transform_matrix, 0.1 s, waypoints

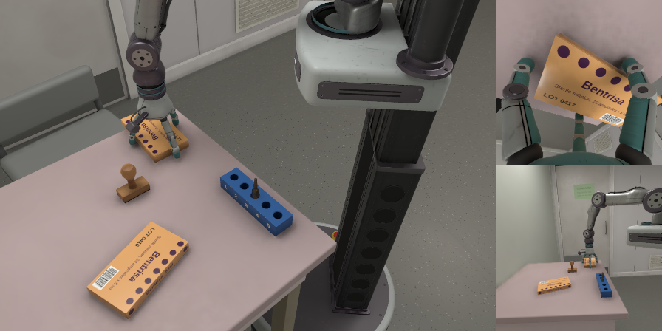R 443 52 901, -1 0 -100, 67 -74 0, 119, tips 0 -68 123, 57 33 123, -57 33 123. Camera 184 796 1563, 5 -71 -70, -100 -8 0
matrix: 0.744 0.668 -0.007 0.443 0.668 -0.744 -0.002 0.052 -0.006 -0.003 -1.000 0.901; gripper: 0.119; thumb: 0.000 -0.068 0.123; index: 0.057 0.033 0.123; middle: -0.057 0.033 0.123

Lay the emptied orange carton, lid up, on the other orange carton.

matrix: 0.745 0.668 -0.006 0.444 0.668 -0.745 -0.004 0.052 -0.007 -0.001 -1.000 0.902; gripper: 0.113; thumb: 0.000 -0.065 0.124; index: 0.053 0.031 0.125; middle: -0.053 0.031 0.125
